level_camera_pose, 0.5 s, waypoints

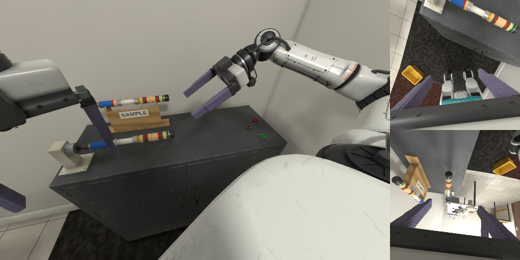R -11 212 385, -80 58 -18, 23 0 -97, 128. L -214 206 129, 0 100 0, 72 0 70, 128. Head -44 40. Camera 455, 0 65 76, 100 0 0
R497553346420558482523500403128 L446552282500600500572500570128 E500500

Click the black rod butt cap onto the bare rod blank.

done
